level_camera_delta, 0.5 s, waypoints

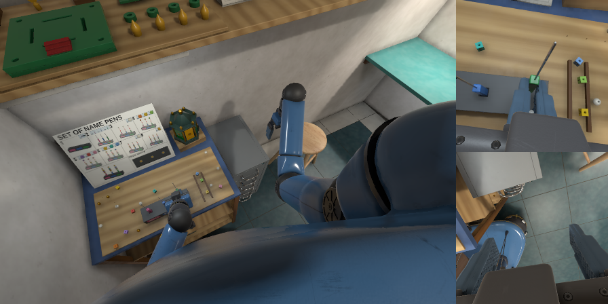R 227 701 505, 0 100 0, 94 0 35, 94. L -213 813 260, -27 73 63, 92 1 39, 10. Base. Camera 927, 0 87 50, 100 0 0

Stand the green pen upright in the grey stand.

R500500500 L501506489504493501497 B500500500
